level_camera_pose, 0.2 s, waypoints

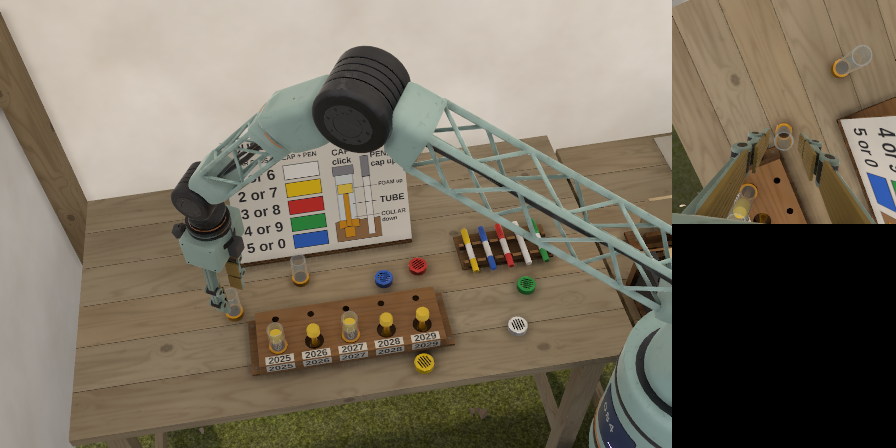R -326 1451 1010, 0 100 0, 37 0 93, 56. Base. Camera 1540, -5 77 64, 100 6 0
R418863503500600500537500593056 B500500500

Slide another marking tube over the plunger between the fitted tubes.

R418866503500600500537500593026
